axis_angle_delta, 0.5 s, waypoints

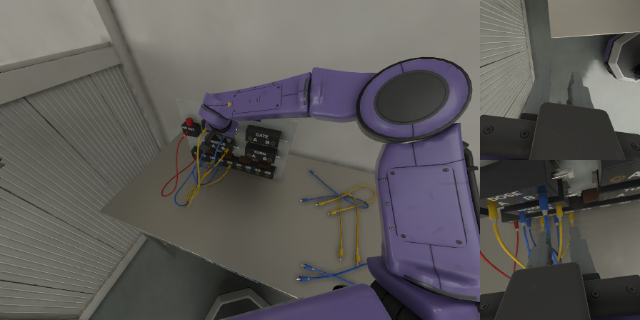R 619 -54 314, 54 -12 -83, -47 -87 -18, 25. L 535 567 382, 19 -20 -96, -71 -71 0, 25. Base. Head -11 46. Camera 129 -14 690, 68 -13 -72, -19 -98 0

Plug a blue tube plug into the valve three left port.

right position: -8.1 -9.6 -4.5; rotation: -0.29 0.26 0.92 19.8
left position: 0.0 -0.1 0.0; rotation: 0.87 -0.48 0.14 0.1
base: 0.0 0.0 0.0
